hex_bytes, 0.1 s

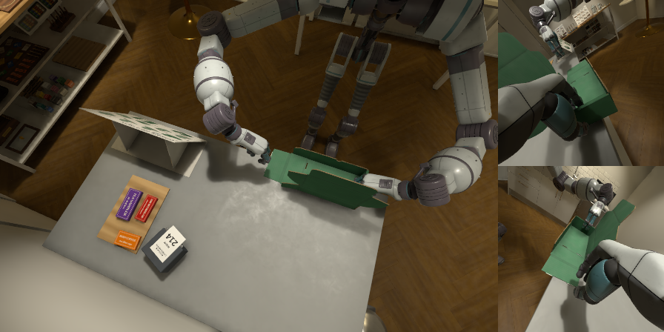R -9 931 426, 5 100 -3, 90 -5 -43, 20, tips 21 38 153, 30 78 154, 6 78 155. L 408 987 289, -9 100 3, 95 10 -31, 29, tips 21 -34 153, 30 -83 155, 6 -83 154. Base. Camera 1893, -4 93 38, 100 5 0

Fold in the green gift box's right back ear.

800800800800800800D3B80080080080080080080080080081978F72E7C87F976BC2A800800800800800800800800800800800800
